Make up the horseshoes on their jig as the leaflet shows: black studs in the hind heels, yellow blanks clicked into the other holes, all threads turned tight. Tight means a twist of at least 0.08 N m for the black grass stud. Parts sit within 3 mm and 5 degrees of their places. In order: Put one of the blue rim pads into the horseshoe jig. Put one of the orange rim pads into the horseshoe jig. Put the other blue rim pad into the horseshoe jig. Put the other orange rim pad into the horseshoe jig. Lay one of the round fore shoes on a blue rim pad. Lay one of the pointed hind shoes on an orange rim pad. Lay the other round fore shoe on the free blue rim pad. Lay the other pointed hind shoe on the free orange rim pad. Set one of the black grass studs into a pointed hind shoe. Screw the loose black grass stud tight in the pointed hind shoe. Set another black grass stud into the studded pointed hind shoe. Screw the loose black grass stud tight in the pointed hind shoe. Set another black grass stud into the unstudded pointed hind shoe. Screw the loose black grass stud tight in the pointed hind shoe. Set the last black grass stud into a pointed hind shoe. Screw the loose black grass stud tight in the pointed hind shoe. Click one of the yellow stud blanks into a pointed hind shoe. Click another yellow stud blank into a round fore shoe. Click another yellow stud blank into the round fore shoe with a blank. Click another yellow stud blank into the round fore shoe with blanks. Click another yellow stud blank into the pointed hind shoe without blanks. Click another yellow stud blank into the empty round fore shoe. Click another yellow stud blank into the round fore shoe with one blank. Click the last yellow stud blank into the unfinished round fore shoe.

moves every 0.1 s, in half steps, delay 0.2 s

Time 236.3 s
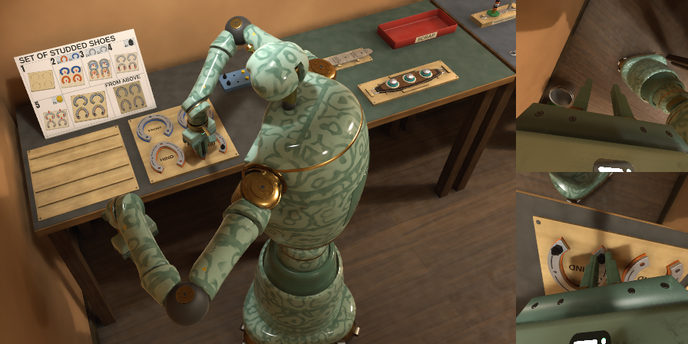C550 R442822540500600500419500442013e476737597 L411799425500600500571500571035e453746366

R501500498499616502500
R501500498500616500500
R500500500498616499500
R500500500497616500500e510536510
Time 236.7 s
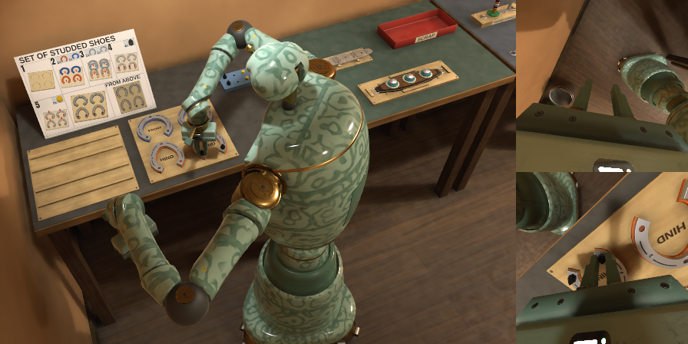C550 R442822540500600500403500525013e477743599 L411799425500600500571500571035e453746366

R500500500499616502500
R501500498500616500500
R501500498498616499500
R500500500497616500500
